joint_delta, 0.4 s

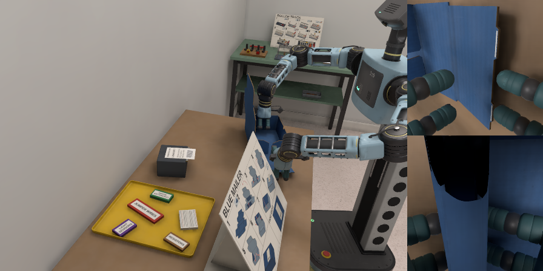R joints 83 37 -104 90 84 -72 -35, 493 -156 0, 0 0 -100, 0 100 0, 6, tips 19 -12 108, 19 10 107, -19 10 107, -19 -12 107. L joints 72 61 -88 87 -61 62 102, 493 224 41, -1 -59 -81, 1 81 -59, 33, tips 19 25 109, 19 -24 109, -19 -25 109, -19 25 109. Torso joints 662. Base. Camera 816 1331 795, -2 -87 -49, -100 0 4

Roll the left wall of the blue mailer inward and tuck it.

R491491495489497506500497t500501500i500500499m500499500r500502499 L489451480501452457548501t500499500i500500500m500500500r500500500 B500500500
